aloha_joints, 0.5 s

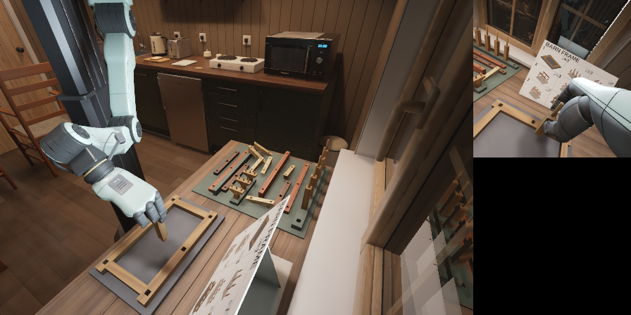R joints 81 32 88 36 -98 -35, 311 -570 135, 12 14 -98, 86 -51 4, 5, tips 20 39 148, 21 72 150, 8 54 76, -14 46 70. Torso joints 656. Base. Camera 533 -960 594, -1 82 -57, 100 1 -2
[1.416, 0.560, 1.533, 0.625, -1.704, -0.614, 0.04, 0.020, 0.039, 0.148, 0.021, 0.072, 0.150, 0.008, 0.054, 0.076, -0.014, 0.046, 0.070, 0.656, 0.000, 0.000, 0.000]

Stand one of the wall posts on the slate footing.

[1.626, 0.619, 1.415, 0.689, -1.776, -0.798, 0.00, 0.022, 0.058, 0.142, 0.025, 0.054, 0.144, 0.008, 0.054, 0.076, -0.014, 0.046, 0.070, 0.656, 0.000, 0.000, 0.000]
